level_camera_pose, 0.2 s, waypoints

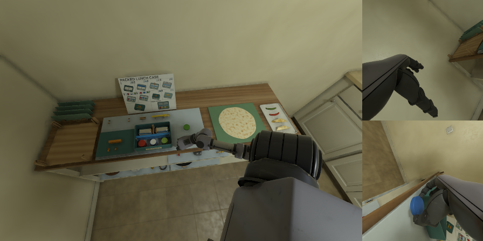R -2 870 319, -29 89 36, -86 -8 -50, 30, tips 14 13 124, 23 73 125, 5 44 64, -12 42 57, -27 39 52. L -310 656 -175, -60 80 -3, 77 56 -32, 96, tips 15 12 123, 26 -105 124, 5 -106 125, -16 -106 122, -40 -102 103. Base. Camera 953, 0 86 51, 100 0 0
R499718330471589536414492450030t500500500i500500500m500500500r500500500l500500500 L423664206440580497577556468096t500500500i500500500m500500500r500500500l500500500 B500500500

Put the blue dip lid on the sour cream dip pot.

R496705330472588538411491455016t502512499i499489498m500501499r500501499l500501498
